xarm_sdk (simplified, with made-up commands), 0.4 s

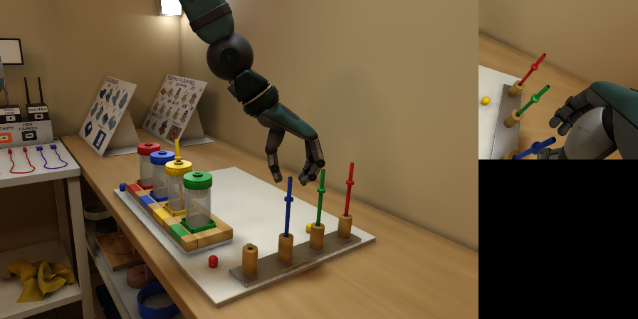R 569 -319 192, 0 0 -100, 83 -55 0, 30, tips 15 25 124, 22 69 126, 4 69 125. Base. Camera 137 -797 418, 53 80 -30, 84 -55 2
arm.set_servo_cartesian([568.8, -318.8, 192.3, 179.9, 0.1, 56.6])
arm.set_gripper_position(263)
arm.move_thumb(15.1, 24.6, 124.3)
arm.move_index(21.6, 69.4, 125.6)
arm.move_middle(4.2, 69.2, 125.0)
base.move(0.0, 0.0, 0.0)

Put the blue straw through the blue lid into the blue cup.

arm.set_servo_cartesian([568.4, -318.8, 154.6, 179.9, 0.1, 56.6])
arm.set_gripper_position(264)
arm.move_thumb(15.2, 24.7, 124.3)
arm.move_index(21.6, 69.5, 125.6)
arm.move_middle(4.1, 69.5, 125.6)
base.move(-0.2, 0.0, 0.0)
